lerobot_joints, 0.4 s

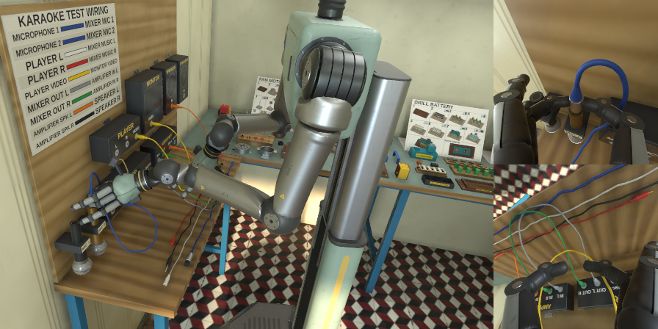R joints -1 23 -38 121 -40 -99 21, 387 -130 154, 36 -20 -91, 49 87 0, 20, tips 0 -20 129, 23 101 130, 0 18 130, -23 102 129. L joints 5 2 -35 92 45 -29 84, 651 122 223, 92 16 -37, 13 -99 -9, 12, tips 0 16 129, 23 -77 146, 0 -13 131, -23 -77 145. Torso joints 936. Base. Camera 253 933 821, -3 -88 -48, -100 -1 9
{"right_j1.pos": -1.2, "right_j2.pos": 22.7, "right_j3.pos": -38.0, "right_j4.pos": 121.1, "right_j5.pos": -40.4, "right_j6.pos": -99.4, "right_j7.pos": 20.6, "right_grip.pos": 16, "right_thumb_x.pos": 0.0, "right_thumb_y.pos": -20.1, "right_thumb_z.pos": 129.0, "right_index_x.pos": 23.0, "right_index_y.pos": 101.2, "right_index_z.pos": 130.5, "right_middle_x.pos": 0.0, "right_middle_y.pos": 18.0, "right_middle_z.pos": 130.3, "right_ring_x.pos": -23.0, "right_ring_y.pos": 102.2, "right_ring_z.pos": 129.2, "left_j1.pos": 5.1, "left_j2.pos": 2.4, "left_j3.pos": -34.9, "left_j4.pos": 92.3, "left_j5.pos": 44.7, "left_j6.pos": -28.8, "left_j7.pos": 84.4, "left_grip.pos": 9, "left_thumb_x.pos": 0.0, "left_thumb_y.pos": 16.3, "left_thumb_z.pos": 128.6, "left_index_x.pos": 23.0, "left_index_y.pos": -77.1, "left_index_z.pos": 145.5, "left_middle_x.pos": 0.0, "left_middle_y.pos": -13.1, "left_middle_z.pos": 130.8, "left_ring_x.pos": -23.0, "left_ring_y.pos": -77.4, "left_ring_z.pos": 144.9, "t1.pos": 935.7, "forward.pos": 0.0, "left.pos": 0.0, "turn_left.pos": 0.0}

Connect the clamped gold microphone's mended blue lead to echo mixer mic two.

{"right_j1.pos": -1.1, "right_j2.pos": 22.4, "right_j3.pos": -37.8, "right_j4.pos": 120.8, "right_j5.pos": -40.4, "right_j6.pos": -99.4, "right_j7.pos": 20.4, "right_grip.pos": 16, "right_thumb_x.pos": 0.0, "right_thumb_y.pos": -20.4, "right_thumb_z.pos": 128.6, "right_index_x.pos": 23.0, "right_index_y.pos": 103.6, "right_index_z.pos": 128.1, "right_middle_x.pos": 0.0, "right_middle_y.pos": 18.7, "right_middle_z.pos": 130.4, "right_ring_x.pos": -23.0, "right_ring_y.pos": 102.3, "right_ring_z.pos": 129.2, "left_j1.pos": 4.8, "left_j2.pos": 2.5, "left_j3.pos": -34.6, "left_j4.pos": 90.7, "left_j5.pos": 43.8, "left_j6.pos": -27.7, "left_j7.pos": 85.6, "left_grip.pos": 0, "left_thumb_x.pos": 0.0, "left_thumb_y.pos": -1.0, "left_thumb_z.pos": 117.9, "left_index_x.pos": 23.0, "left_index_y.pos": -77.2, "left_index_z.pos": 145.4, "left_middle_x.pos": 0.0, "left_middle_y.pos": 15.6, "left_middle_z.pos": 109.9, "left_ring_x.pos": -23.0, "left_ring_y.pos": -76.9, "left_ring_z.pos": 145.4, "t1.pos": 935.3, "forward.pos": 0.0, "left.pos": 0.1, "turn_left.pos": 0.0}
